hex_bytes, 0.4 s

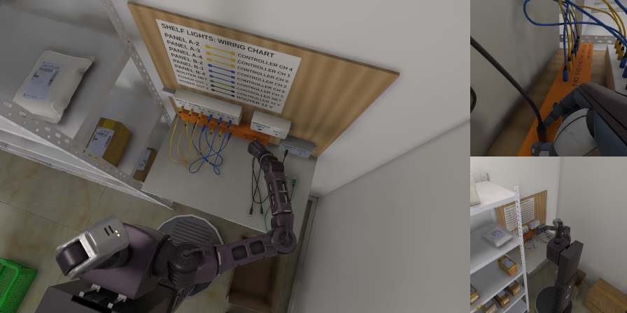R 111 1029 412, 29 67 68, -92 0 39, 13, tips 12 21 104, 12 58 105, 6 36 58, -8 35 52, -18 33 47. Base. Camera 1977, 1 94 33, 100 -1 0

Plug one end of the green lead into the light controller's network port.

7DB7A664B80B80280BD8E80C80E7FE8008008007F480182780180080C7FD7FD819800800800
